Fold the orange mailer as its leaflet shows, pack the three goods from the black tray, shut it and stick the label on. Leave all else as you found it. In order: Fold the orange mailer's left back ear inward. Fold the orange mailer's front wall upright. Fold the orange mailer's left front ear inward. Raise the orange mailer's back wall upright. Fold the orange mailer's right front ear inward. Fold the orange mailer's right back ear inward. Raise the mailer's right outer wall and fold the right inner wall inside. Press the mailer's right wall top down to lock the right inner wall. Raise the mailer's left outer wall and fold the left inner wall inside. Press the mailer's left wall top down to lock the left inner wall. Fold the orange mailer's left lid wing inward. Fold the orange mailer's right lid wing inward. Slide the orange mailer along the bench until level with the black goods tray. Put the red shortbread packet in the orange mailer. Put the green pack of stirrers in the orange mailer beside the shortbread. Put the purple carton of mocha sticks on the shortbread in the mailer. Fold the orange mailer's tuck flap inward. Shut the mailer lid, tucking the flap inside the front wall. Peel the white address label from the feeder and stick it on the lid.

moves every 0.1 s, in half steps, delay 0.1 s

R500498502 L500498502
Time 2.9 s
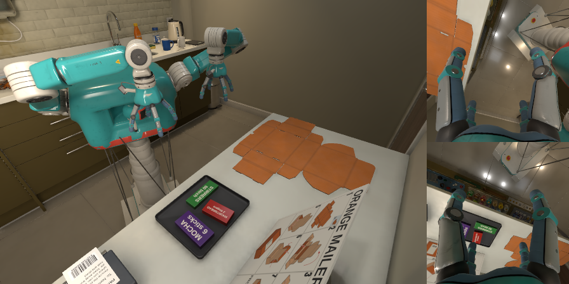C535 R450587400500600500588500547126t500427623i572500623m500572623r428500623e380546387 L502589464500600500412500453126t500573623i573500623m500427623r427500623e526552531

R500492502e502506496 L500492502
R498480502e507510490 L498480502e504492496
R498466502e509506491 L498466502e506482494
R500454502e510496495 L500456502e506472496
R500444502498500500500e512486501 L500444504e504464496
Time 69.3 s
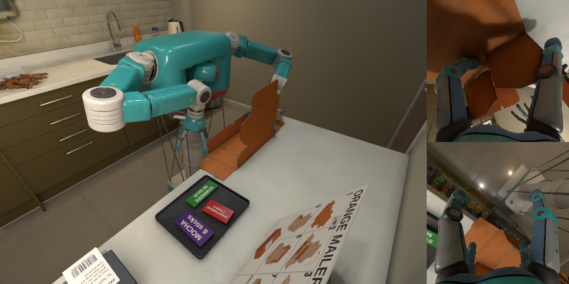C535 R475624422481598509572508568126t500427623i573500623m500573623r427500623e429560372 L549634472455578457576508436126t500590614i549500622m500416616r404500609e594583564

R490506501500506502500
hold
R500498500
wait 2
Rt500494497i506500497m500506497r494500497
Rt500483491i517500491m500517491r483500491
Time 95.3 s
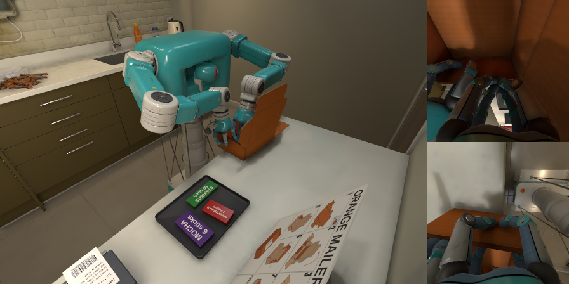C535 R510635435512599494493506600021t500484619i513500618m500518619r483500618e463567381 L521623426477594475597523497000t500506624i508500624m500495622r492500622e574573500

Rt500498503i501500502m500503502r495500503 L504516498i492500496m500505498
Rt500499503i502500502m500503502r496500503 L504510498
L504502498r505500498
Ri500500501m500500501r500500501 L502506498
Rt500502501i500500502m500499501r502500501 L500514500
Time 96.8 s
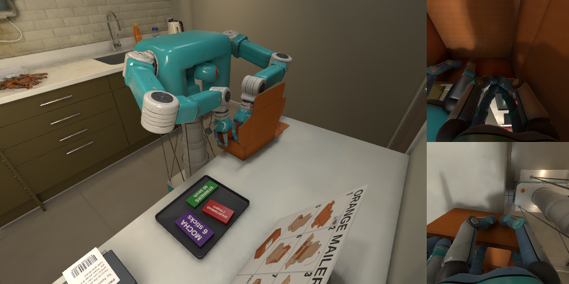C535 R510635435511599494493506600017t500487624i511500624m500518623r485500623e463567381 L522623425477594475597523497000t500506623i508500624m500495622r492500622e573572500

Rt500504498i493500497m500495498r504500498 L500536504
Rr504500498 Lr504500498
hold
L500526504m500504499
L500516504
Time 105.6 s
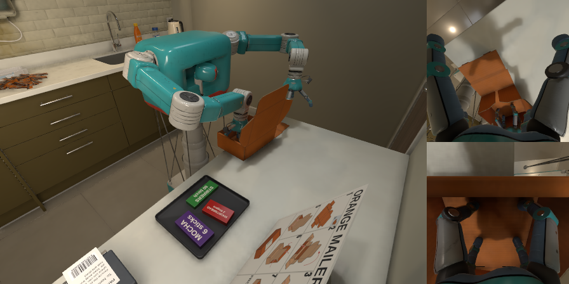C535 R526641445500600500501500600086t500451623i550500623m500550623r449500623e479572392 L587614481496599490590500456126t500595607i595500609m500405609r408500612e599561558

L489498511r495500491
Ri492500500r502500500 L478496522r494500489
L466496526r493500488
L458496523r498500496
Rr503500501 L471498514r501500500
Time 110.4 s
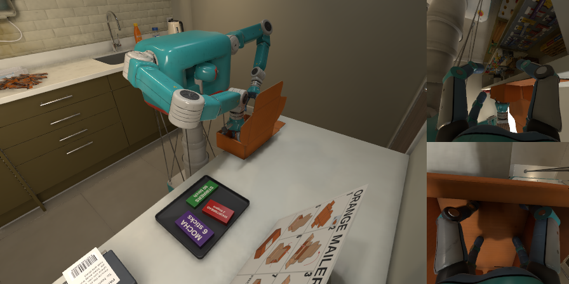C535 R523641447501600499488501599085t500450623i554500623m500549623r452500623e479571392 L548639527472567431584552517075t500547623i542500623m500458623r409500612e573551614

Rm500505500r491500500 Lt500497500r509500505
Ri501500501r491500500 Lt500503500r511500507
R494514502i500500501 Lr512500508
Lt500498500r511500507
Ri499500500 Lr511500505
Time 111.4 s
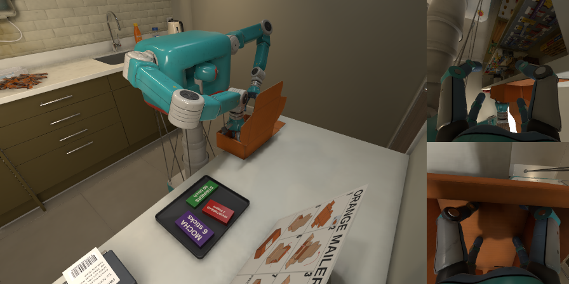C535 R523641447501600500488500599086t500451623i553500623m500549623r450500623e479571392 L548639527472567431584552517077t500547623i543500623m500457623r441500623e573552614

Rt500506500i489500501m500491500r509500500 Lt500498500r512500500
Rt500510499i483500500m500484499r516500499 Lt500497500r512500500
Lt500488498i484500497m500516497r516500499
Rt500505499i485500499m500492499r510500499 L502508498498502502500t500499500i501500500m500499500r503500500
Rt500498500i490500500m500501500r503500500 L508518495494502504500r501500500
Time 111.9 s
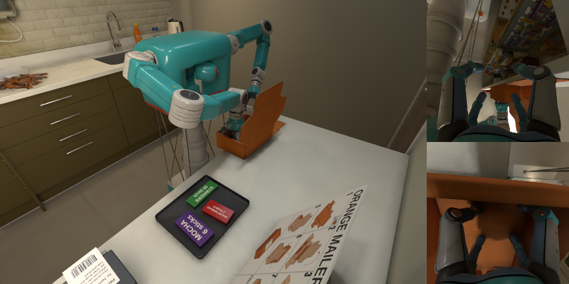C535 R522641448501600499487501599064t500460622i549500623m500537622r459500622e479571392 L548640526472567431584552516062t500539623i536500622m500464622r459500623e573553614

Rt500491501i500500501m500514501r491500501 L513526491490504505500i508500501m500492501r498500500
Rt500490501i502500501m500517501r489500501 L515528491488504505500r499500500
Rt500490500m500519500r487500501 L510516495492502503500m500499500
Rt500493500i502500501m500519500r487500501 L504504498
Rm500518500r488500501
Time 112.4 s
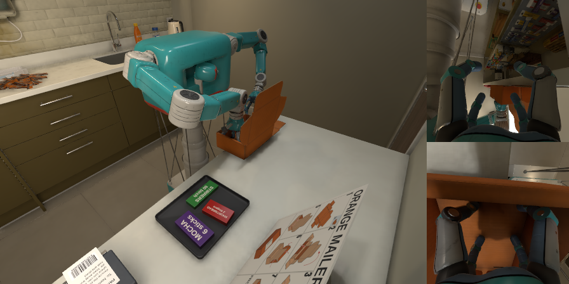C535 R522641448501600500488501599085t500448623i549500623m500547623r455500622e479571392 L551645525468561427582556511074t500544623i544500623m500457623r457500623e569565619

Rt500501500i502500501m500515499r487500501
R500498500500500500500t500503500r488500500
Rr489500500
Rm500504499r497500499
Rm500496500r505500500
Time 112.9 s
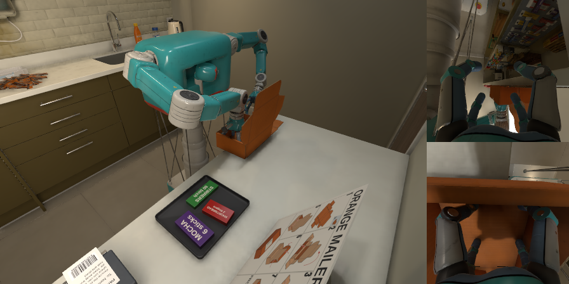C535 R522641447501600500488500599095t500450623i551500624m500559623r442500623e479571392 L551645525468561427582556511074t500544623i544500623m500457623r457500623e569565619

Ri499500500m500494500r507500500
Rm500493501r506500500
Ri499500500m500494501r504500500
Ri499500500
R500502502 L502506498498500502500
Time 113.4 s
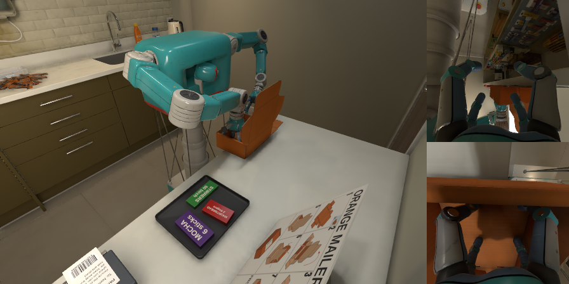C535 R522641447501600500488500599087t500450623i551500623m500551623r450500623e479571392 L551645525468561427582556511074t500544623i544500623m500457623r457500623e569565619

R498508502500498500500i499500500m500499500 L510520495492502505500
R498512502498496500500i498500500 L513536491487502507500
L511550489483500507500
Ri497500500m500499500 L518546477485500507500
R496512500 L535524461
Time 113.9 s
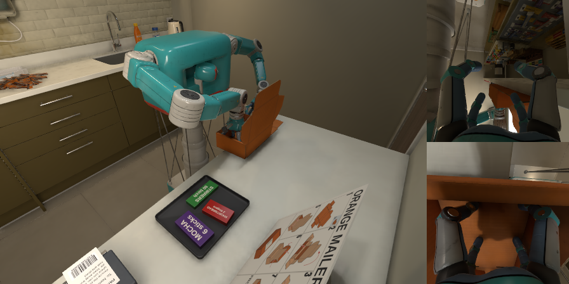C535 R523641448501600499486501599086t500450623i551500623m500550623r450500623e480571392 L554655521464550421579561503074t500544623i544500623m500457623r457500623e562584620

Ri496500500 L541490457502502498500
Ri496500501 L526452476506506496500
L507426488508514495500
Rr501500501 L499418488513522493500
Ri495500501r501500501 L498418478515528491500
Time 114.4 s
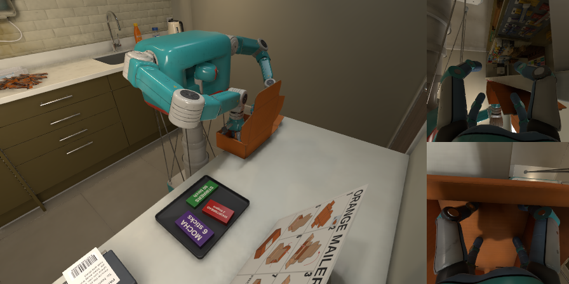C535 R522641448501600499486501599086t500450623i551500623m500550623r450500623e480571392 L559643515458556428581559499074t500544623i544500623m500457623r457500623e573573613

L497420464515532491500
Rr501500501 L496432452508532495500
Rm500499501 L500452446502524500500
Ri495500501 L502466446498518504500r498500501
Ri494500501 L504470446496516506500
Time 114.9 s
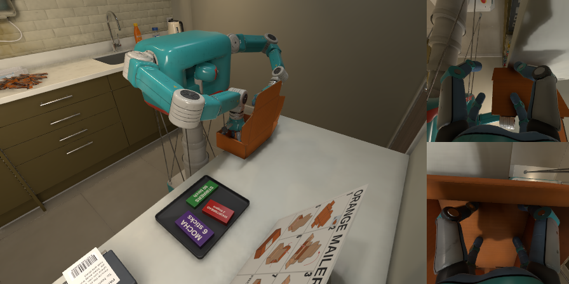C535 R522641448501600499486501599086t500450623i551500623m500550623r450500623e480571392 L559628503444561444580556481074t500544623i544500623m500457623r457500623e583571601

L503472438491512507500
Ri494500501r502500501 L498476420485504513500r498500500
L490484417483494519500
L481496430480484521500r497500500
Ri493500501 L481502454483482515500
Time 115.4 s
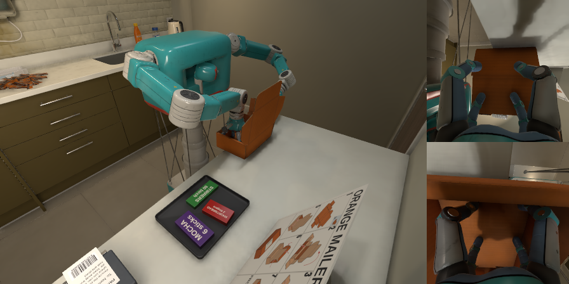C535 R522641448501600500486501599086t500450623i551500623m500550623r450500624e480571392 L557623483437545437573563473074t500544623i544500623m500457623r457500623e587585589

Rr502500500 L489502481491490507500r497500500
L496500496
hold
hold
Ri492500501 L477494488502496498500
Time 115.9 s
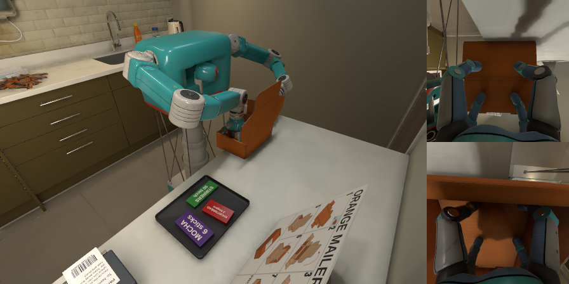C535 R522641448501600499486501599086t500450623i551500623m500550623r450500623e480571392 L556623481439541432572565474074t500544623i544500623m500457623r456500623e586588589

L457492479509492493500
L464494477515494487500
L479498480521498482500
Rr503500501 L487500483524500480500r499500500
L489500485526500478500r499500500
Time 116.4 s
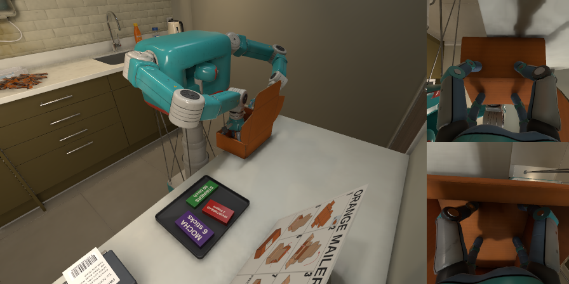C535 R522641448501600499486501599086t500450623i551500623m500550623r450500623e480571392 L548622476447557437580558486074t500544623i544500623m500457623r455500623e592579579

Ri491500501 L491500487528500476500r501500500
Rr503500500 L493500489528500476500r501500500
L495502492528500476500
L497504492528500476500m500499501
L497504492528498478500
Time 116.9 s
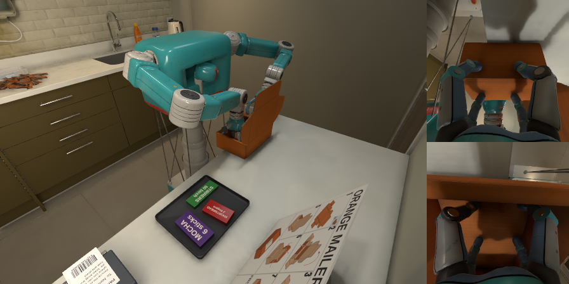C535 R522641448501600499486501599086t500450623i551500623m500550623r450500623e480571392 L546624474461580454591542498074t500544623i544500623m500457623r456500623e597572564

L497504492526498478500
Rr504500501 L496504494526500478500m500499500
Ri490500500m500500501 L496506494526500478500
L496508494526500478500
L494508494526500478500
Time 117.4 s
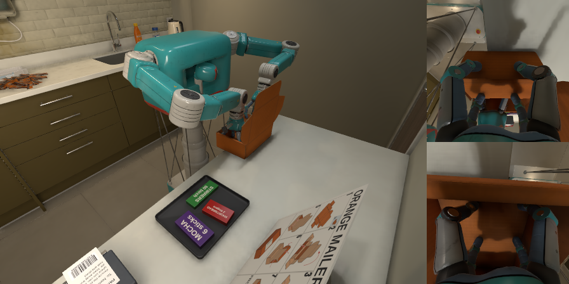C535 R522641448501600499486501599086t500450623i549500623m500550623r450500623e480571392 L546626473479595475597523506075t500544623i544500623m500455623r456500623e597569546

Rr504500500 L494510496526500480500m500501500
L496514496524500480500r501500501
L496514496521500482500
Ri492500500 L496516498519500485500
Ri493500500 L498518500515500489500
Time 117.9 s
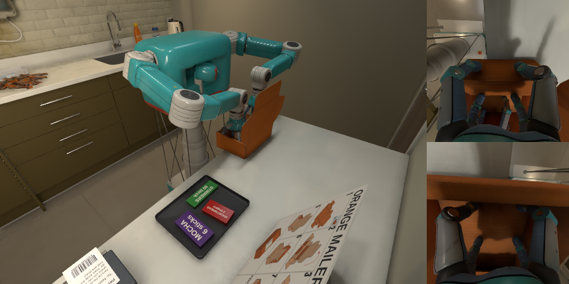C535 R522641448501600500486500599086t500450623i548500623m500549623r450500623e479571392 L545630472497600496600504509075t500544623i544500623m500456623r456500623e594567530

L500518500509500493500r501500500
Ri494500500 L500510500504500496500
Ri495500501m500501500 L500504500
Rm500501500
Ri496500501
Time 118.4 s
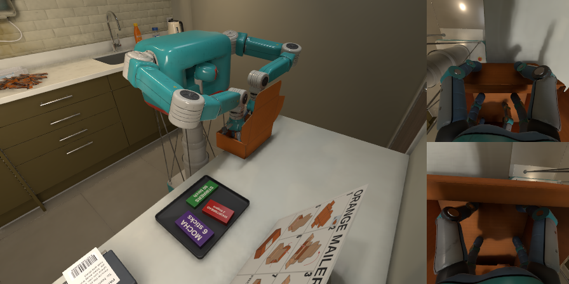C535 R522641448501600500486500599086t500450623i548500623m500550623r450500623e479571392 L545632472500600500600500509075t500544623i544500623m500456623r456500623e593568527

Rt500504500i492500500m500496500r506500500 L500500502t500496500i496500500m500504500r505500500
Rt500505500i494500500m500495500 L499500510498500498500t500495500i495500500m500505500
Rr505500500 L499500518494500496500t500495500i495500500
Rt500505500 L498500522490500493500t500495500i495500500m500505500r505500500
R498510500t500505500m500495500r506500500 L496500524490500493500t500495500i495500500m500500499r499500500e507496517
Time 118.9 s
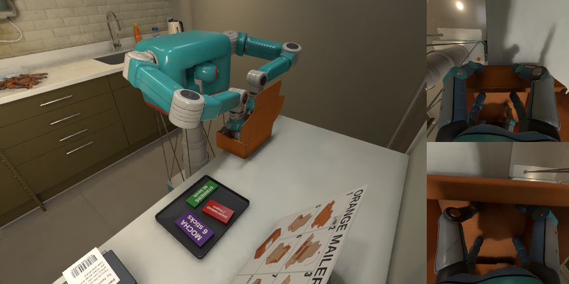C535 R522641448501600499486501599081t500455623i548500623m500549623r451500623e480571392 L545632475503600495600497509067t500538623i539500623m500458623r460500623e593568529

R498498498 L496500524490500493500t500495500i495500500r498500500e507496517
R500482496t500505500i499500500m500499500r500500501 L499500520492500493500t500494500i495500500e507496515
R506460494t500505500m500502500r498500500 L497500514t500494500i495500500e503502508
R508444495t500505500i503500500 L498498506498502498500t500494500i495500500m500500501e500502502
R512440497506502496500t500505500r499500500 Lt500494500i495500500
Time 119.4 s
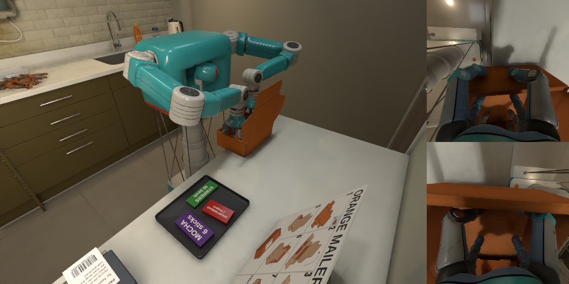C535 R524634447501600499486501599072t500463623i545500623m500548623r452500623e480566392 L544633479507599490599494509060t500529623i531500623m500456623r459500623e594567532

R518440501513502491500t500505500 L500498500500500500500t500494500i495500500
R526444506513502489500t500505500 Lt500500499i495500500
R533450513513502489500t500505500 Lt500501499i495500500m500501500
R541458517513502489500t500505500 Lt500492498i492500498m500510499r509500499
R545464521513502489500t500505500 Lt500481493i478500490m500525494r525500493
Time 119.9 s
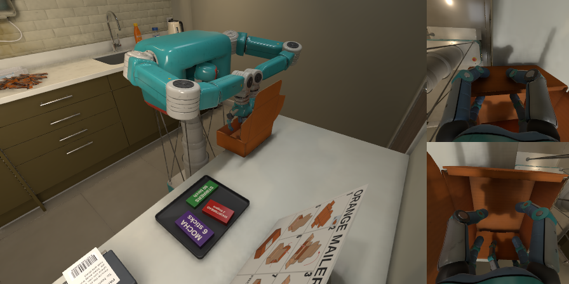C535 R532621449510599511488491599065t500471623i546500623m500549623r452500623e479562390 L544633479507599490599494509057t500526623i527500624m500456623r460500623e595567532

R548472526515502489500t500505500 Lt500474487i467500480m500539486r537500485
R550480528515502491500t500505500 Lt500478487i470500480m500534486r533500485
R548488528513502491500t500505500 Lt500485490i478500485m500525489r525500488
R544494525511502491500t500505500 Lt500486491
R533496520509502493500t500505500
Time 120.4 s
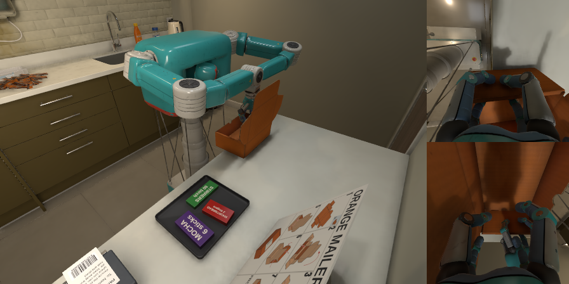C535 R545616456518596522488480597054t500478623i546500623m500546623r452500623e483564394 L545633479507599489599494509028t500513619i515500618m500472620r474500620e595567532

R521496516506502494500t500505500
R513498511t500505500
Rt500505500m500508501
Rt500505500
Rt500505500
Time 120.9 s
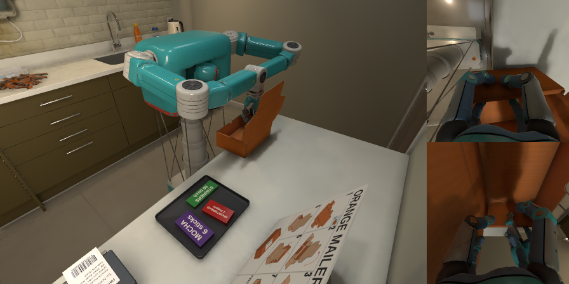C535 R548616458521595525488477597040t500486623i546500623m500540622r453500623e484565395 L545633479506599488599495510027t500514619i515500619m500474620r476500620e595568533

Rt500505500
Rt500505500
Rt500505500
Rt500505500
Rt500502499i498500500m500499501r502500500
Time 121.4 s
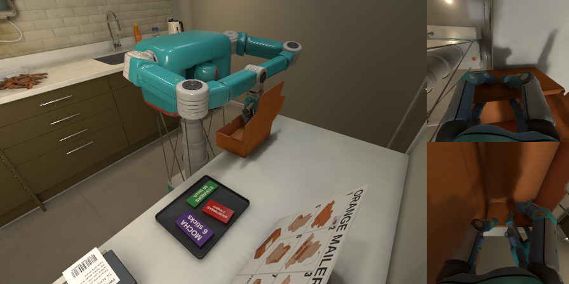C535 R548616458521595525488477597032t500494624i546500623m500539622r453500623e484565395 L545633479506599488599495510027t500514619i515500619m500474620r476500620e595568533

Rt500511493i480500497m500482497r519500497
Rt500519485i465500490m500468489r535500490
Rt500523482i460500484m500463482r540500484
Rt500516489i472500487m500473486r529500487
Rt500488511i510500508m500506507r490500508
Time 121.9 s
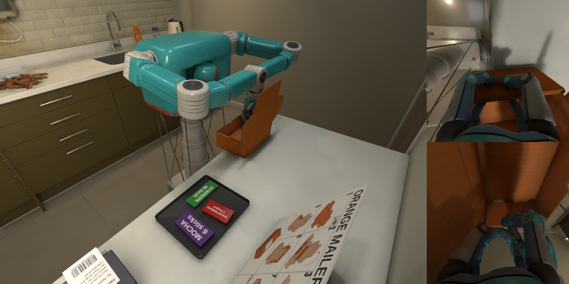C535 R548616458521595525488477597000t500511613i509500612m500518617r491500612e484565396 L544633479506599489599495509027t500514619i515500619m500474620r476500620e595567532

Rt500485510i512500511m500506506r488500511
Ri508500508m500504504r492500508
Rm500499501r500500502
Ri497500501m500497501r504500501
Ri495500500m500496500r505500500
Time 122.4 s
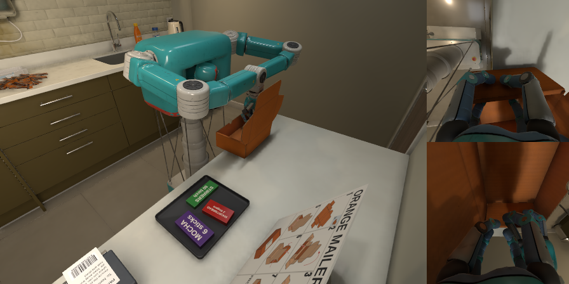C535 R548616458521595525488477597011t500497623i519500623m500521623r481500623e484565396 L544633479507599489599495509027t500514619i515500619m500474620r476500620e595567532

Rt500501501i495500500m500495500r505500500
Ri494500500m500494500r506500500
Rt500501500i495500500m500495500r505500500
Ri494500500m500494500r506500500 Lt500484489i477500483m500524488r523500487
Ri494500500m500494500r506500500 L498500502
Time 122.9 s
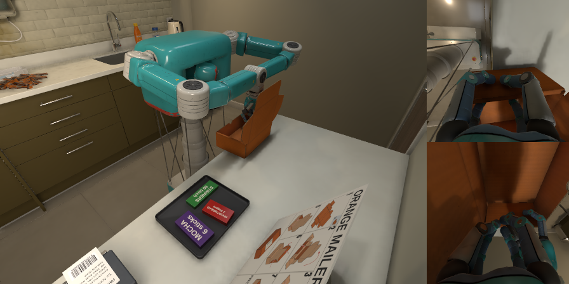C535 R548616458521595525488477597003t500498623i512500624m500514624r488500624e484565396 L544633479506599489599495509026t500513619i514500619m500474620r476500620e595567532

Ri494500500m500494500r506500500 L500502502
Ri493500499m500494499r507500499 L500504500
Ri492500498m500494499r508500498 Lt500487491i480500486m500518491r518500491
Ri494500498m500495499r506500498 Lt500484492i477500485m500520489r521500489
Rt500504498i490500495m500494497r510500495 L498498502
